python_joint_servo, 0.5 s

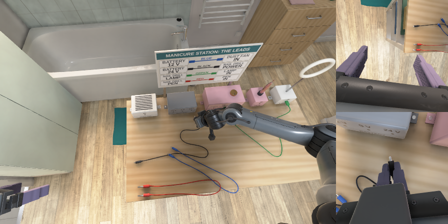R joints 27 55 -61 101 -37 -41 93, 459 -279 916, 40 6 -91, 12 -99 -1, 11. L joints 105 97 -97 134 -80 11 -72, 328 376 1215, 16 -28 -95, -37 -91 20, 94. Torso joints 695. Base. Head -19 66. Camera 216 -20 1725, 38 -13 -91, -33 -94 0
right.servo_j([0.472, 0.954, -1.071, 1.757, -0.645, -0.712, 1.629])
right.gripper.move(0.011)
left.servo_j([1.838, 1.697, -1.699, 2.335, -1.390, 0.194, -1.252])
left.gripper.move(0.094)
torso.move(0.695)
base.move(0.000, 0.000, 0.000)
head.move(-0.334, 1.151)

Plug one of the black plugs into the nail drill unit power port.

right.servo_j([0.372, 1.084, -1.019, 1.684, -0.543, -0.672, 1.816])
right.gripper.move(0.000)
left.servo_j([1.837, 1.696, -1.700, 2.334, -1.389, 0.191, -1.253])
